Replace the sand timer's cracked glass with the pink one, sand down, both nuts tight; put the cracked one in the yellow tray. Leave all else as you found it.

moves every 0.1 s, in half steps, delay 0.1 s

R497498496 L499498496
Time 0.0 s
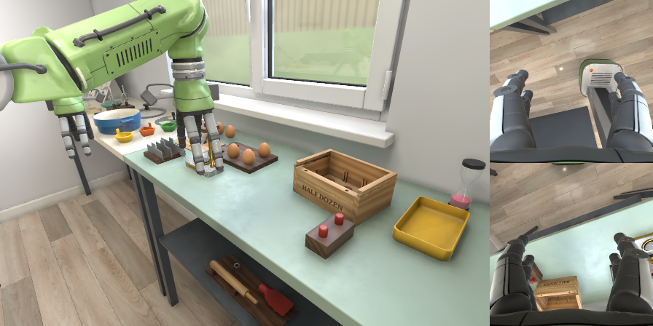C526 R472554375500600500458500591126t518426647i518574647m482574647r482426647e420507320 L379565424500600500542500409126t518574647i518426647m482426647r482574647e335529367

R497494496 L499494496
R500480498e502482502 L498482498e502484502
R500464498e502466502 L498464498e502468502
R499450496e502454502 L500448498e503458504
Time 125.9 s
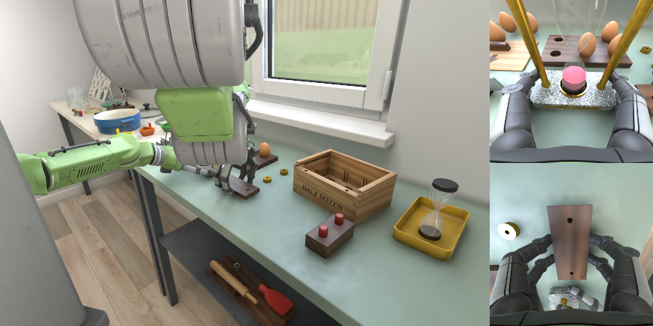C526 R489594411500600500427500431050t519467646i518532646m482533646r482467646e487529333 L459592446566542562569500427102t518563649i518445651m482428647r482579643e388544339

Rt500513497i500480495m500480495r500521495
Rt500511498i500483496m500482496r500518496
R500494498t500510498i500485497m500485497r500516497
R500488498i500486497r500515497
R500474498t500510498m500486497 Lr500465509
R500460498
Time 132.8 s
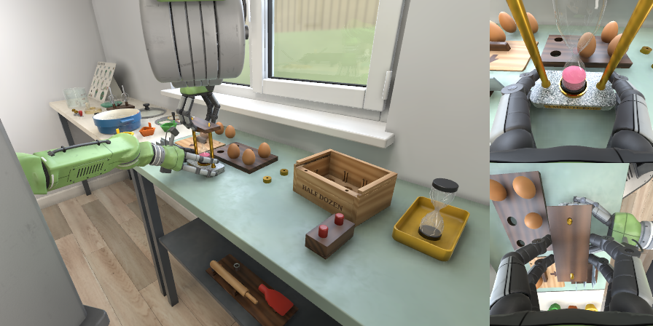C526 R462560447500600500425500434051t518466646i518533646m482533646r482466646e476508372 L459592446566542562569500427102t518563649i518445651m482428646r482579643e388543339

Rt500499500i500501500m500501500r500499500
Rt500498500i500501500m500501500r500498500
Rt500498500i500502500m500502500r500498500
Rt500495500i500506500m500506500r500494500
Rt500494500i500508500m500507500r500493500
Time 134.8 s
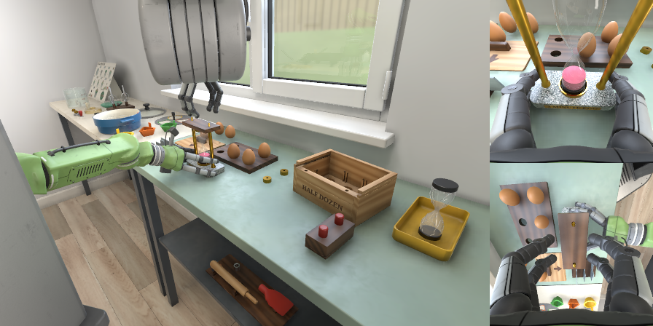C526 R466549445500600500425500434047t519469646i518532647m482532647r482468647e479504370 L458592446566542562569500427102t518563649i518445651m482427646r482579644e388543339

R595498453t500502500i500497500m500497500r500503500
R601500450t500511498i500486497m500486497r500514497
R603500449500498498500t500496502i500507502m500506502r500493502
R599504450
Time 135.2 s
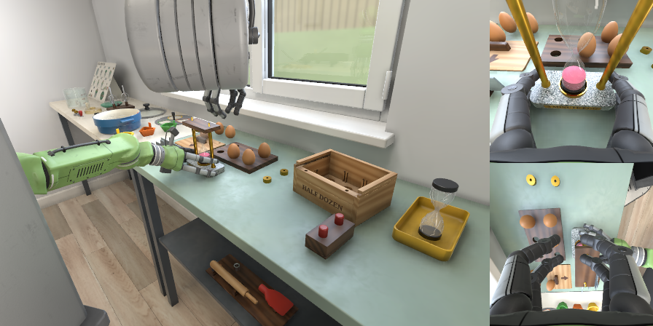C526 R485549436500600501425500433028t519477645i518521645m482521645r482479645e486506360 L459592446566542562569500427102t518563649i518445651m482427646r482579644e388543339

R591510453498498498500m500508502
R573528463r500496501
R552550474
R530576485e505532483
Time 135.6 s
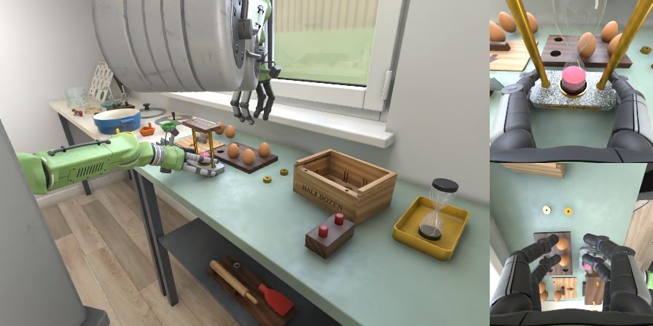C526 R504552426500600500426500432037t519474647i518527646m482526647r482474646e492508352 L459592446566542562569500427102t518563649i518445651m482427646r482579644e388543339

R513596492500498500500
R502604498
R498602500
R498590498
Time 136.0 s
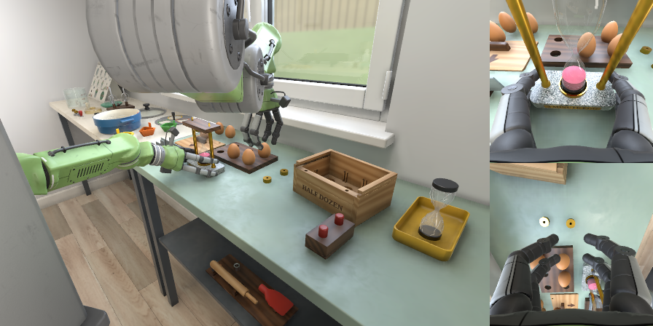C526 R508571424499600499427499432037t519473647i518527646m482527647r482473647e493516350 L459592446566542562569500427102t518563649i518445651m482427646r482579644e388543339

R498574498
R498550498
R498528498
R500510498
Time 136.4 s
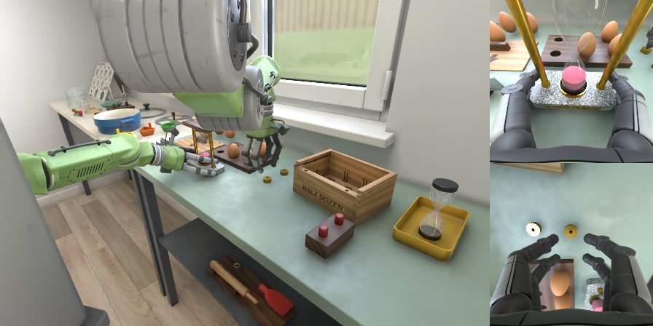C526 R508587424500600499427499432037t519473647i518527646m482527647r482473647e492523349 L459592446566542562569500427102t518563649i518445651m482427646r482579644e388543339

R500504498
hold
hold
hold
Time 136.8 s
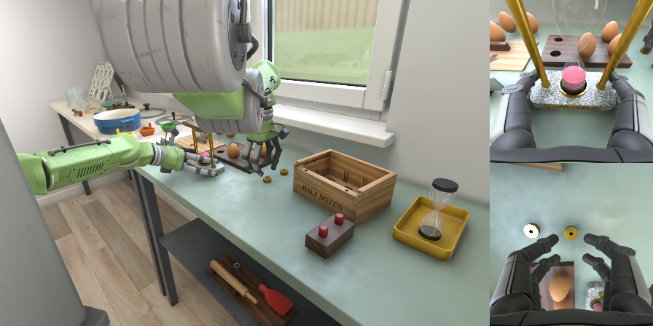C526 R508588425500600500427500432037t519473647i518527646m482527647r482473647e492523349 L459592446566542562569500427102t518563649i518445651m482427646r482579644e388543339

R500504498 Li500519501
R500512498
R499520496
R501524496
R500522498
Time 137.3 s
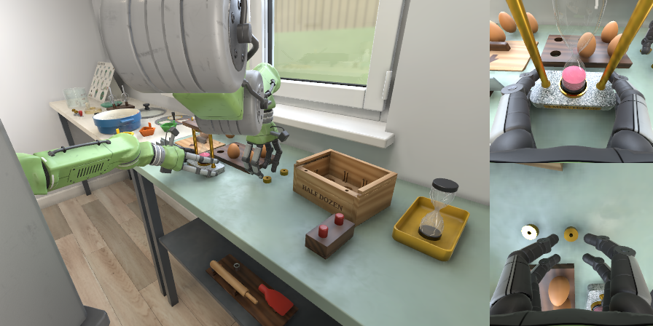C526 R508591424500600500427500432037t519473647i518527646m482527647r482473647e492524349 L459592446566542562569500427102t518563649i518445651m482427646r482579644e388543339

R500516500
hold
R500502498
hold
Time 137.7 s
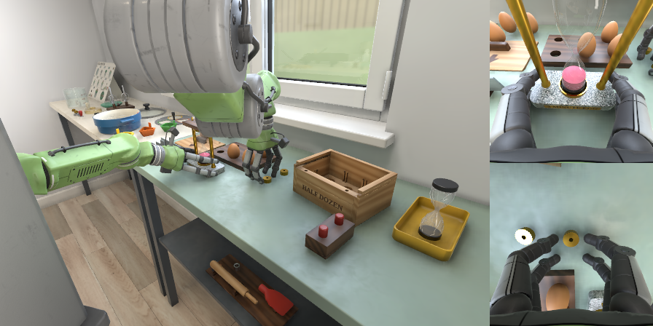C526 R508595424500600500427500432037t519473647i518527646m482527647r482473647e492525349 L459592446566542562569500427102t518563649i518445651m482427646r482579644e388543339

Rt500506500i500495500m500494500r500505500
Ri500489500m500489500r500511500
Rt500506500m500495500
Rt500506500i500495500m500495500r500505500
Rt500503499i500498499m500497499r500502499
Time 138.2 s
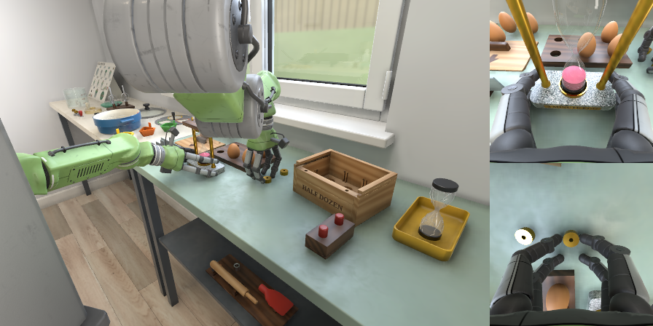C526 R508595424500600500427500432024t519479647i518519647m482519647r482481647e492525349 L459592446566542562569500427102t518563649i518445651m482427646r482579644e388543339

Rt500506497i500493497m500491497r500506497
Rt500509496i500486495m500487495r500511495
Rt500509497i500485495m500488496r500512496
Rt500509497i500485495m500492497
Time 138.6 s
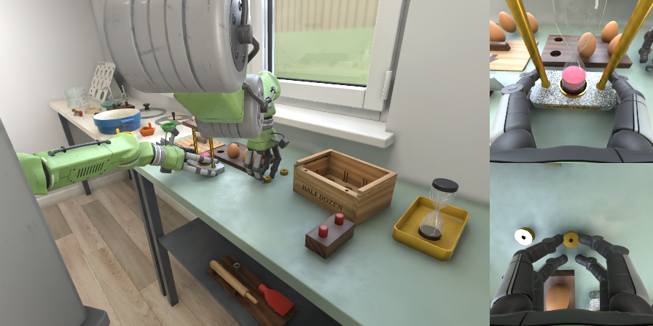C526 R508595424500600500427500432020t519482646i518518646m482511644r482488644e492525349 L459592446566542562569500427102t518563649i518445651m482427646r482579644e388543339

Rt500510497i500485495m500495499r500505499
Ri500486495
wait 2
R500490498t500509497i500488496m500498499r500502499
R500480498500496500500i500489496m500499499r500501499
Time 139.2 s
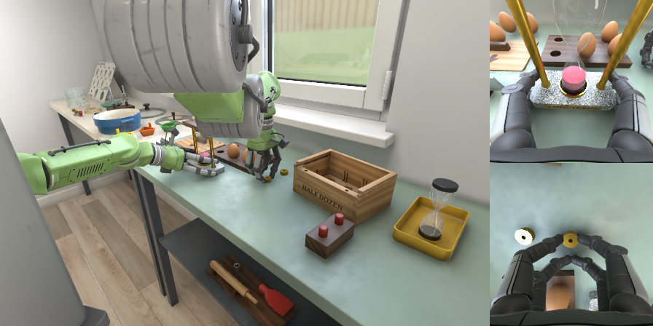C526 R508595424500600500427500432019t519482646i518517646m482506643r482493643e492525349 L459592446566542562569500427102t518563649i518445651m482427646r482579644e388543339

R500466498500486500500t500508497i500490496m500500499 Lm500524505
R500450498500476500500r500501500
R500428498500462500500i500489496
R500412498500452498500t500510497i500486495m500496499r500504499 Lr500466509
